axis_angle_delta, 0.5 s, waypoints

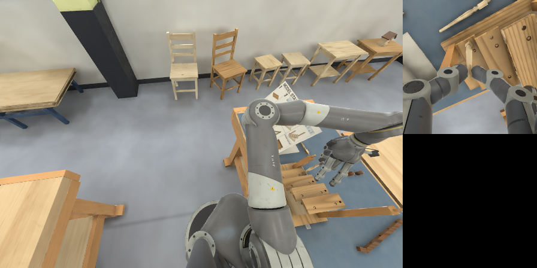R 556 -111 229, -5 -4 -100, -96 -28 6, 3, tips 0 -15 176, 30 97 175, 0 12 178, -30 95 176. Base. Camera -5 200 868, 42 33 -84, 62 -78 0

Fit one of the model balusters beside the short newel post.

position: -0.8 -0.3 0.0; rotation: 0.60 -0.80 0.02 2.7; gripper: 0.0; thumb: 0.0 0.6 -0.2; index: 0.0 -0.2 0.1; middle: 0.0 -1.0 -0.4; ring: 0.0 0.1 0.0
base: 0.1 0.0 0.0
